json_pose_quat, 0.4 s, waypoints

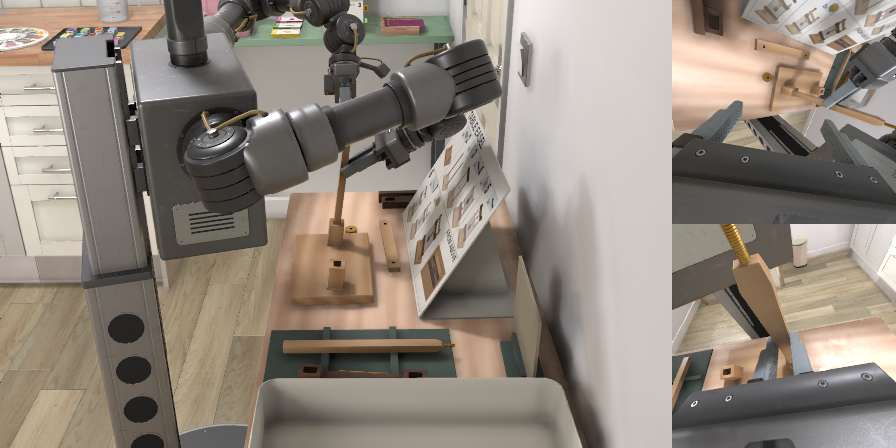R 335 72 186, -84 22 -51, 25 97 0, 18. L 374 233 207, -17 -62 -77, -20 -74 64, 110. Base. Camera -36 -1347 840, 21 86 -47, 97 -25 -3
{"right": {"position": [0.335, 0.072, 0.186], "rotation": [0.493, -0.109, -0.861, -0.062], "gripper": 0.018}, "left": {"position": [0.374, 0.233, 0.207], "rotation": [0.339, 0.932, -0.121, -0.045], "gripper": 0.110}, "base": [0.000, 0.000, 0.000]}

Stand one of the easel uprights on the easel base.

{"right": {"position": [0.336, 0.072, 0.179], "rotation": [0.490, -0.109, -0.863, -0.061], "gripper": 0.000}, "left": {"position": [0.374, 0.233, 0.206]}}
